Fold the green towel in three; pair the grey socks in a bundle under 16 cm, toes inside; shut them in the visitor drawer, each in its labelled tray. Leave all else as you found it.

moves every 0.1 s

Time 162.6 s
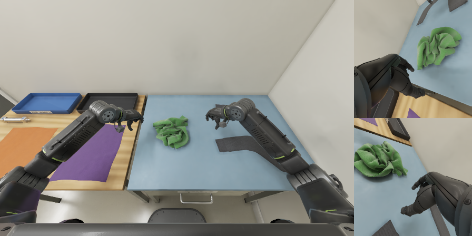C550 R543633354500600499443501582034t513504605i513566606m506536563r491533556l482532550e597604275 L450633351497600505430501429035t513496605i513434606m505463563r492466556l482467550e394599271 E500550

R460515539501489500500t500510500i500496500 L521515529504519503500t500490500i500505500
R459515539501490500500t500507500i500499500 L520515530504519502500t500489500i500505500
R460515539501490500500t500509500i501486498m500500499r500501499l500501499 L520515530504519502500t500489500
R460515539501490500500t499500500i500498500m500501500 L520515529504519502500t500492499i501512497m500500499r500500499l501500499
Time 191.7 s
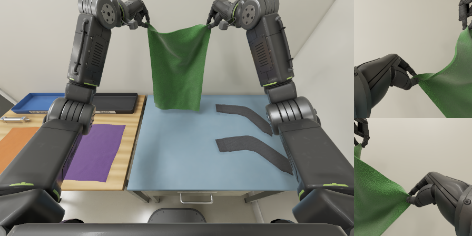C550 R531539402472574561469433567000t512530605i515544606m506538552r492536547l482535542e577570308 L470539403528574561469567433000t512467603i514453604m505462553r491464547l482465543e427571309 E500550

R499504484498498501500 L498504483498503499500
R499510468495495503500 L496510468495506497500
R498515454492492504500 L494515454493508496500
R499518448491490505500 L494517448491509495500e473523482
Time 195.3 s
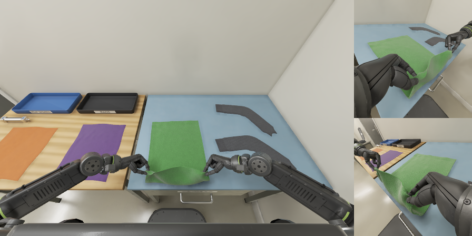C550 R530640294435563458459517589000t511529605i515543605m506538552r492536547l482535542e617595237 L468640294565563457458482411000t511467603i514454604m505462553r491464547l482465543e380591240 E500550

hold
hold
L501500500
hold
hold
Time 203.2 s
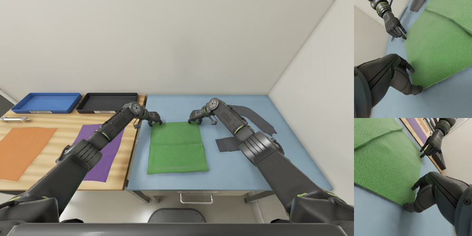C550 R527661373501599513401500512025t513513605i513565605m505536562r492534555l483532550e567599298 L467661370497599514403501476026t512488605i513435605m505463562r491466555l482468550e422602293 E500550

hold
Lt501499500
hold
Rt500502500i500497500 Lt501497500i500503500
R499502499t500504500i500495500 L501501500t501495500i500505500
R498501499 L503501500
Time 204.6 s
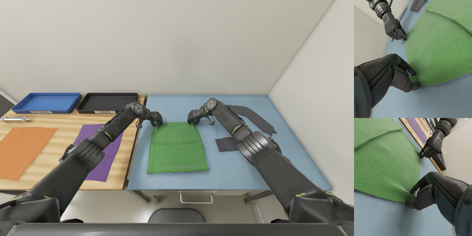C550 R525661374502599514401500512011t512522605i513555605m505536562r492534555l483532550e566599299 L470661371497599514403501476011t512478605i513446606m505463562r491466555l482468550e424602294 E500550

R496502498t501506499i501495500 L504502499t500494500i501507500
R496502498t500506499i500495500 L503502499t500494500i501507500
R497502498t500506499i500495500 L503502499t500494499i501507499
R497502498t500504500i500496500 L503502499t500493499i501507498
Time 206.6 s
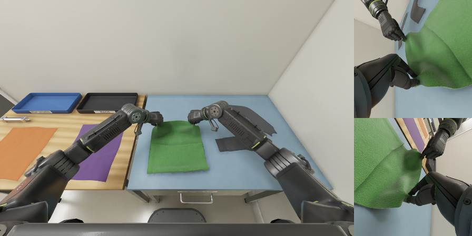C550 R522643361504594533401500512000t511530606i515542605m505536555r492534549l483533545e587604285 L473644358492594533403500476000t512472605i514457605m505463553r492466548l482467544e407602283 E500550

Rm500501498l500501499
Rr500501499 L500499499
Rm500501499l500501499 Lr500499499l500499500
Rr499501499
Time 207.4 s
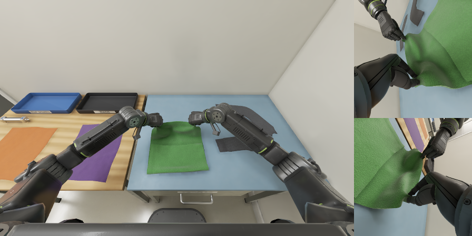C550 R523640354505591541401500512000t511530606i515542605m505538553r491536547l482535542e591603281 L473640351490591541403500477000t512472605i514457605m505462553r492464547l482465543e403602279 E500550

R502479451519500498500 L504481451518500505500
R502487448520499498500 L504488448519500505500
R502497448520499498500 L504497448520500505500
R502507449520499498500 L504507449520500504500
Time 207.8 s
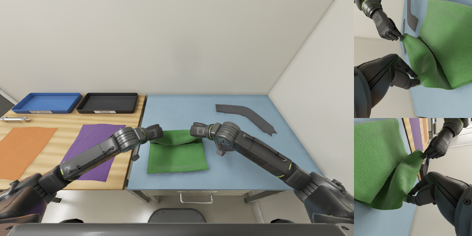C550 R524635338508578562401500512000t511530606i515542605m505538553r491536547l482535542e602605267 L475636335485578561403500477000t512472605i514457605m505462553r492464547l482465543e396605266 E500550

R502514450519500498500 L504514450519500504500
R502518452518500498500 L503519453518500504500
R502521456517500498500 L503521456517500504500
R501524461516500498500 L503524461516500504500
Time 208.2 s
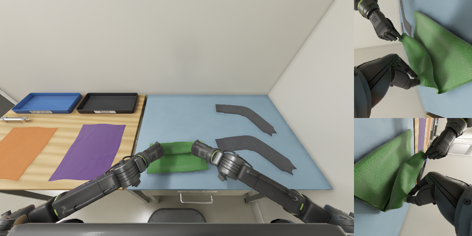C550 R525641322509562578401499512000t511530606i515542605m505538553r491536547l482535542e605610247 L476642320482562577403501477000t512472605i514457605m505462553r492464547l482465543e396611248 E500550

R501525466514500498500 L503525466514500504500
R501527471512500498500 L502527472512500504500
R501527476511500498500 L502527476510500503500
R501527479510500498500 L502526479509500502500
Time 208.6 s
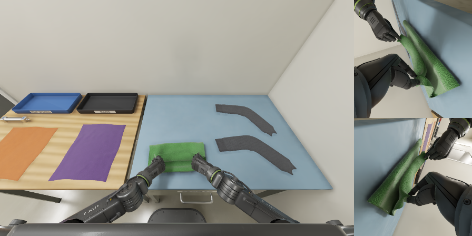C550 R525650313510550586401500512000t511530606i515542605m505538553r491536547l482535542e601614229 L476651310480550585403501477000t512472605i514457605m505462553r492464547l482465543e400615231 E500550

R501524481508500498500 L501524481508500502500
R501516486505500499500 L501517486506500502500
hold
R500502498501501500500
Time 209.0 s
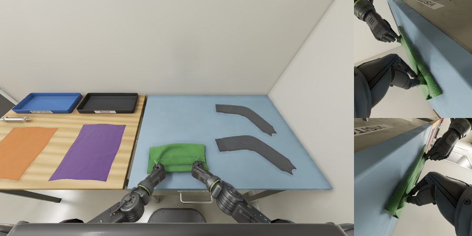C550 R525655309510544589401500511000t511530606i515542605m505538553r491536547l482535542e595615218 L477656307479544588403500477000t512472605i514457605m505462553r492464547l482465543e405617222 E500550

hold
hold
hold
hold
R501500500t503518494i502485494r500500501l500500501 L498500500t502484494i503513494m500500501r500500501
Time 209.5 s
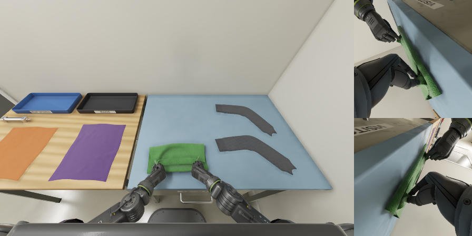C550 R525656309511544589401500512000t511530606i515542605m505538553r491536547l482535542e594616217 L477656306479543588403500477000t512472605i514457605m505462553r492464547l482465543e405617221 E500550

R502500500t502505498i499500499m500499504r500499503 L497500500t501496498i500500499m500501504r500500503l501502502
R504500500t502490499i498516500m500498507r500498507l501499504 L496500500t500510499i499484500m500502507r500502507l501502505
R504500500t502485499i498524501m500500506r500499504l501498504 L496499499t500515500i499479500m500500505r500501505l501502507
R504500500t503483499i499524498m500500505 L496499499t500516500i499478499m500500504
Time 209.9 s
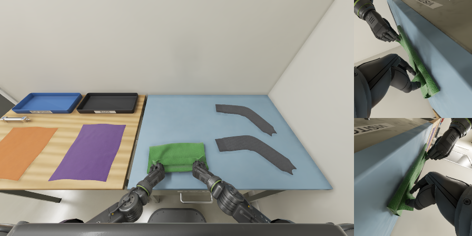C550 R527656309511544589401500512015t512520605i513559606m505537559r492534552l482534546e595615217 L475656306479544588403500477016t512481605i513441606m505463559r492466553l482467548e404616221 E500550

R504500500t501490500i500513499m500500502r500500502 L496500499t500509500i499489500m500499503r500500502l500500502
R504499500i500502499m500500502l500500501 L496500500i500497500m500500503l500500501
R504499500m500500502l500500501 L496500500t501500500
R504500500r500500502l500500501 L496500500t500499500r500500501
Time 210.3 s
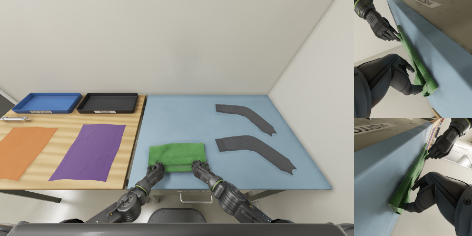C550 R528656309511544589401500512025t513513605i513565605m505536562r492534554l482533548e596614217 L474656306479544588403500477025t513487605i513435605m505463562r492466554l482467550e403615221 E500550

R504500500l500500501 L496500499
R504500500l500500501 L496500499
R503500500l500500501 L496499499
R503500500l500500501 L497499500
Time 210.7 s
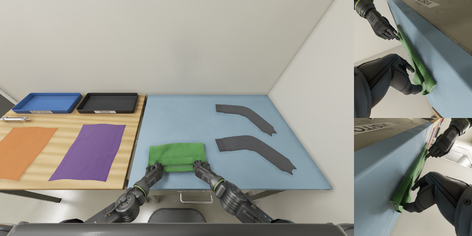C550 R529656309511544589401500512025t513513605i512565605m505536563r492534555l482533549e596614217 L472656306479544588403500477024t512486604i513435605m505463562r492466555l482467550e402614220 E500550

R504500500 L497499500
R504500500 L496500500
R504499500l501500501 L496500499
hold
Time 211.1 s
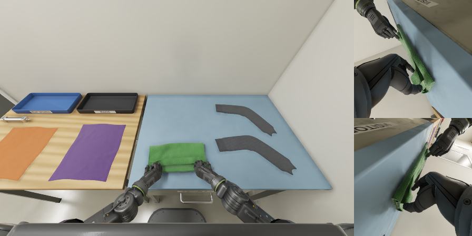C550 R531656309511544589401500512025t513513605i512565605m505536563r492534555l482533550e597613217 L471656306479543588403500477024t512486605i513435605m505463562r492466555l482467550e401614220 E500550

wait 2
L500500500
hold
R500500500
L500500501
hold
L500500500
hold
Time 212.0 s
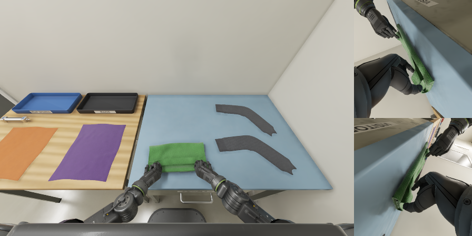C550 R531656309511544589401500512025t513513605i512565605m505536563r492534555l482533550e597613217 L471656306479544588403500477024t512486604i513435605m505463562r492466555l482467550e401614220 E500550

hold
R506497491499500500500 L494497490499500500500
R515494483497500500500 L487494482497500499500
R528491487494501501500 L473491484494499498500
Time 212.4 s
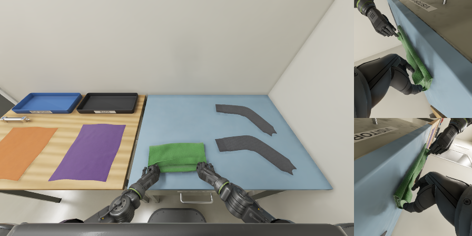C550 R534655306511546588401500512025t513513605i512565605m505536563r492534555l482533550e600611215 L468655302480546587403500477024t512486605i513435605m505463562r492466555l482467550e399611218 E500550

R538490500491502501500 L462490495491497497500
R540490519486505502500 L458489514487495496500
R535489535483507504500 L461489530484493495500
R524487543482509505500 L472488539482491494500
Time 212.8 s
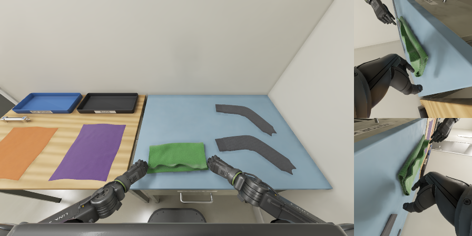C550 R546652311513559580401499517025t513513605i512565605m505536563r492534555l482533550e613600225 L455652306478558578404501472024t512486604i513435605m505463562r492466555l482467550e386600225 E500550

R513486543482510505500 L482486541482490493500
R506485540481511505500 L490484540482489492500
R503484539481511505500 L493484538482489492500
R501484539481511506500 L494484538482489492500
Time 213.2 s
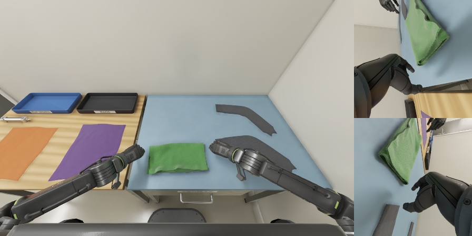C550 R550647325519576562405499530025t513513605i512565605m505536563r492534555l482533550e617595244 L450648320475576560409502459024t512486604i513435605m505463562r492466555l482467550e382596242 E500550

R500484539482511506500 L495484538483489491500
R500484538483511506500 L495485537483489492500
R500485533485510506500 L496486533485490493500
R499490521490506504500 L497490521490494495500
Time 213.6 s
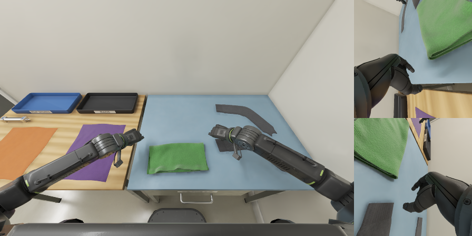C550 R550642339520590540410500544025t513513605i512565605m505536563r492534555l482533550e614595258 L448643334476589538416500446024t512486604i513435605m505463562r492466555l482467550e384595254 E500550

R499494509 L500494509
L500497501
R500499499
hold
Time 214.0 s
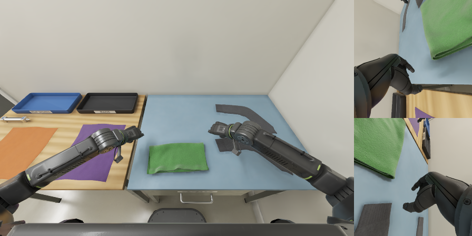C550 R550642341519591538411500545025t513513605i512565605m505536563r492534555l482533550e613595261 L448642335477591536416500445024t512486604i513435605m505463562r492466555l482467550e384594257 E500550

hold
hold
R498500510497500502500t500498499i500503500 L504500514498498498500t500503500i500497500
R495500521494500503500 L508500529495496495500
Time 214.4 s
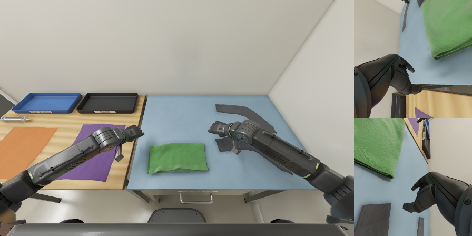C550 R550642343518592536411500545026t513513605i512566605m505536563r492534555l482533550e613596262 L449642338478591534417501444026t512487604i513434605m505463562r492466555l482467550e385595258 E500550

R492501534491500504500 L513501544492494493500i500498500
R491502541489501505500t500499500 L515501553491493492500
R489501543489501506500 L516501557490493492500
R489500543489501506500 L516500557491493491500
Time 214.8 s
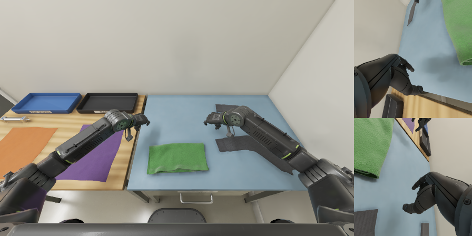C550 R546643357512597523411501546028t513511604i512567605m505536563r492534555l482533550e604598274 L454643356484597521422501437028t512488604i513432605m505463562r492466555l482467550e395600272 E500550

R489500543489500506500 L517500556491493491500
R489500543489500506500 L516500557491493491500
R489501543489500506500 L516500558491493491500
R490501542490501506500 L515500556491492492500
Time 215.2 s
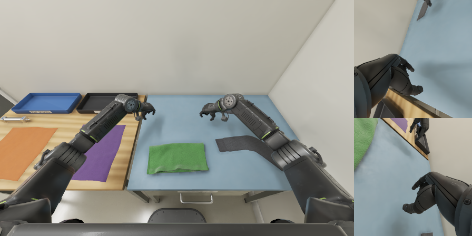C550 R542644372505600508411501545028t513511604i512568605m505536563r492534555l482533550e590597289 L460644376494600507428501431028t512488604i513432605m505463562r492466555l482467550e411599288 E500550

R491501536491501505500 L514500549493493493500
R492500528493501504500 L512500538494495495500
R495499516496500502500 L507499522497497497500
R498499506
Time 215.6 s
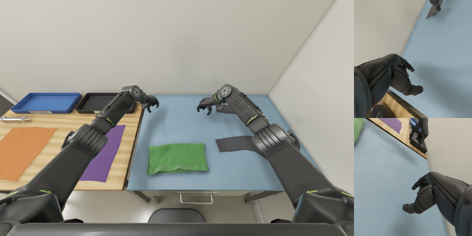C550 R539644381500600499411500546028t513511604i512568605m505536563r492534555l482533550e576591300 L464644388500600499432500427028t512488604i513432605m505463562r492466555l482467550e428593301 E500550

hold
hold
hold
hold
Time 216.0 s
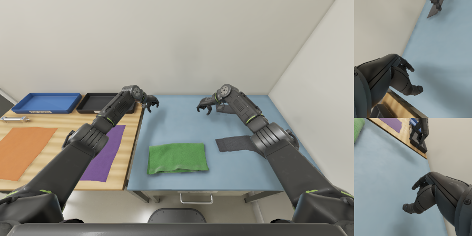C550 R539644381500600500411500546028t513511604i512568605m505536563r492534555l482533550e575591301 L464644389500600500432500426028t512488604i513432605m505463562r492466555l482467550e428592301 E500550

hold
R500499498 L501499498
R500498497 L501498497
hold
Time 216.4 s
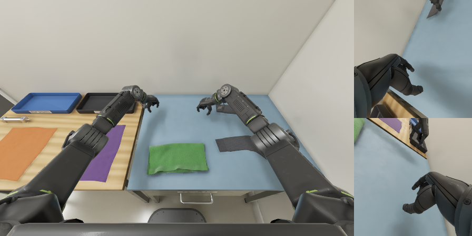C550 R539644381500600500411500546028t513511604i512568605m505536563r492534555l482533550e575591301 L464644389500600500432500426028t512488604i513432605m505463562r492466555l482467550e428593301 E500550

hold
hold
B500500499
B503498492
B508494480
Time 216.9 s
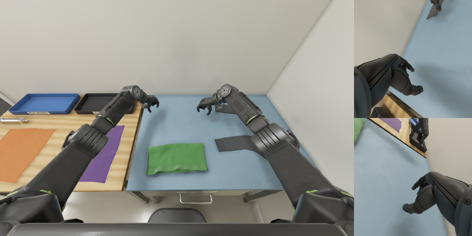C550 R540644382500600500411500546028t513511604i512568605m505536563r492534555l482533550e575591301 L464644389500600500432501426028t512488604i513432605m505463562r492466555l482467550e428593301 E500550

B514490466
B520487453
B524484442
B526481434
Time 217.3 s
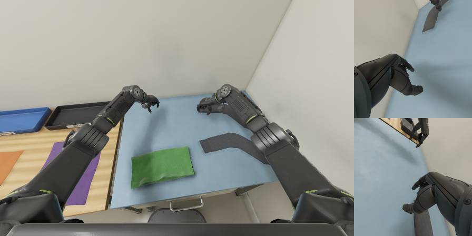C550 R540644381500600499411500546028t513511604i512568605m505536563r492534555l482533550e572591301 L464644389500600500432500426028t512488604i513432605m505463562r492466555l482467550e426592298 E500550

B528480430
B528480428
B528480430
B526481435
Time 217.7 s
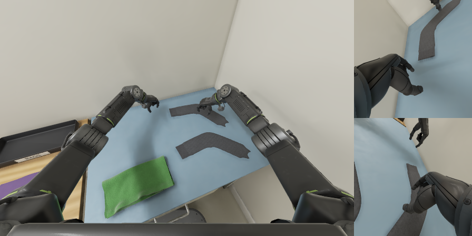C550 R539644381500600500411500546028t513511604i512568605m505536563r492534555l482533550e572591300 L464644388500600500432500426028t512488604i513432605m505463562r492466555l482467550e425593297 E500550

B523483442
B519486452
B514490465
B508495479
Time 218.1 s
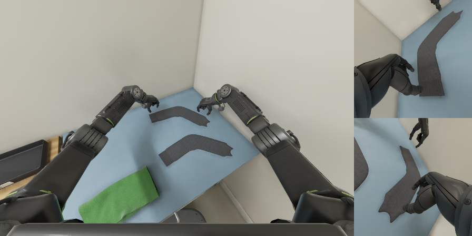C550 R539644381500600499411500546028t513511604i512568605m505536563r492534555l482533550e574591300 L464644388500600500432500426028t512488604i513432605m505463562r492466555l482467550e426593299 E500550

hold
R497498497
hold
hold
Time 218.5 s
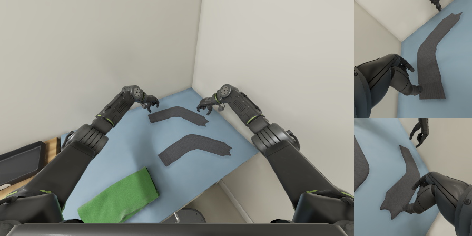C550 R540644381500600500411500546028t513511604i512568605m505536563r492534555l482533550e576591301 L464644389500600500432500426028t512488604i513432605m505463562r492466555l482467550e429593301 E500550

hold
hold
hold
hold
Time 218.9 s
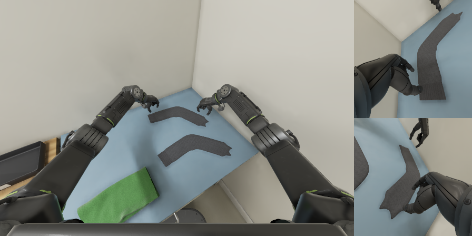C550 R539644381500600500411500546028t513511604i512568605m505536563r492534555l482533550e575591300 L464644389500600500432500426028t512488604i513432605m505463562r492466555l482467550e428593301 E500550

R497512497500501500500 L499512497500499500500
R495526497500502500500 L498526497500498500500
R495536498500503500500 L498536497500497500500
R496536498 L498537497
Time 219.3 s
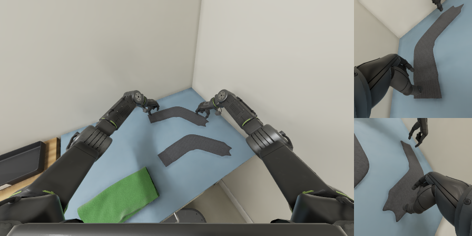C550 R538654381500600499412500548028t513511604i512568605m505536563r492534555l482533550e571593301 L464653388500600500434500425028t512488604i513432605m505463562r492466555l482467550e431594301 E500550

R497530498 L499531497
R498523497501501500500 L499523497
R499513498 L500513498
hold
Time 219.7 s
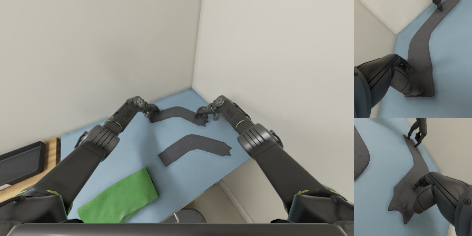C550 R537661381499600500413499549028t513511604i512567605m505536563r492534555l482533550e565593302 L463661388500600500434500425028t512489604i513433605m505463562r492466555l482467550e437595302 E500550

hold
hold
R500500498500500499500
hold
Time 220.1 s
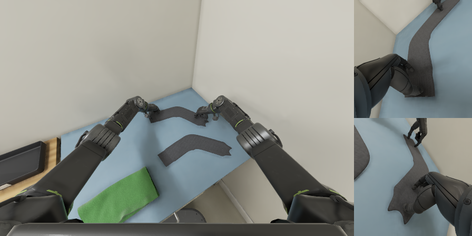C550 R537661381500600500413500549028t513511604i513568605m505536563r492534555l482533550e564593303 L463661389500600500434500424028t512489604i513433605m505463562r492466555l482467550e438594303 E500550

Lt501501500
Ri500500501
Rt499499501
R500501498 L500501497
hold
Li499499500
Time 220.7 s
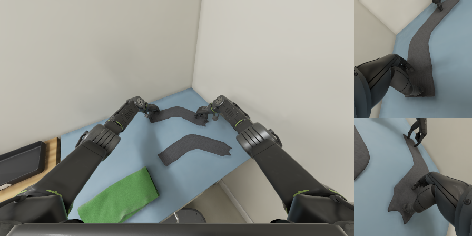C550 R537661382500600500413500549028t513511605i513567606m505536563r492534555l482533550e564593303 L463661389500600500434500425029t513489604i513432605m505463562r492466555l482467550e438594303 E500550

Ri500501500 L500501498
hold
Rt499500499
Rt500502499i500497499 Lt500497500i500503500
Rt500504500i500495500 L501501498t500495500i500505500
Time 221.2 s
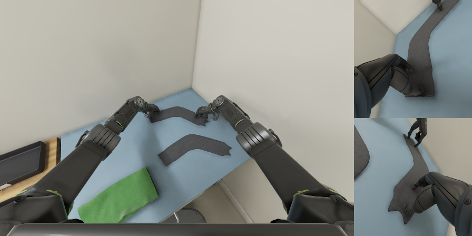C550 R537661382500600500413500549027t512512604i513567605m505536563r492534555l482533550e564593303 L463661389500600500434500424028t513489604i512433605m505463562r492466555l482467550e438594303 E500550

R498501498t500505500 L502501499
R497501499t500505500i500495500 L503501499t500495500i501505500
R497501499t500505500i500494500 L504501499t500496500i501506500
R498501499t500505500i500494500 L504501499t501496500
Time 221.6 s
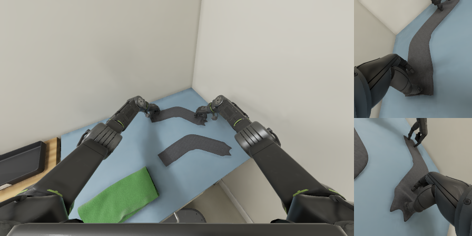C550 R536661382500600500413500549020t512516605i512562606m505536563r492534555l482533550e562592304 L464661389500600500434500425021t512485604i512438605m505463562r492466555l482467550e439593304 E500550

R498501499i500494500 Lt500496500i500505500
R497501499t500505500i500494500 L503501498t501496500i500505500
R497501499t500505500i500493500 L504501498t500496500i500505500
R497501499t500505500i500493500 L504501499t500495500i500505500
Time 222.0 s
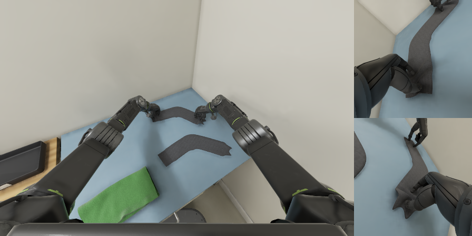C550 R535661383500600500413500549012t512521605i512556606m505536563r492534555l482533550e560591305 L466661390500600500434500425016t512482604i512444605m505463562r492466555l482467550e441593304 E500550

R498502499t500505500i501493500 L504501499i501505500
R498502498t500505500i501493500 L504501499t501495500i501505500
R497502498t500506500i501493500 L504501498t501495500i501505500
R497501498t500506500i501492500e490493504 L504501499t501495500i500505500
